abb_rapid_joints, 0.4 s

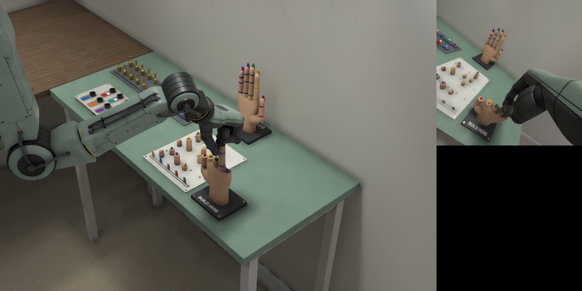R joints 12 -1 115 18 -80 -27, 548 -14 181, 3 0 -100, 95 31 3, 0, tips 22 46 147, 27 56 146, 8 54 77, -13 51 68. Torso joints 760. Base. Camera 74 -1067 1066, 32 73 -60, 91 -41 0
MoveAbsJ [11.5,-0.8,114.9,18.1,-79.9,-27.5], vmax, fine, tool0;
g_MoveTo 0.0;
Set_thumb [21.8,46.1,147.2];
Set_index [26.7,56.1,146.0];
Set_middle [7.9,53.6,76.9];
Set_ring [-13.3,50.9,68.2];
Set_torso [760.4];
Set_base [0.0,0.0,0.0];

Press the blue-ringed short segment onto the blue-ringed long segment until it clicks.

MoveAbsJ [12.0,0.0,114.0,18.0,-79.5,-28.1], vmax, fine, tool0;
g_MoveTo 18.9;
Set_thumb [19.0,31.3,148.1];
Set_index [20.0,87.7,150.0];
Set_middle [8.0,52.8,89.4];
Set_ring [-13.2,48.7,80.2];
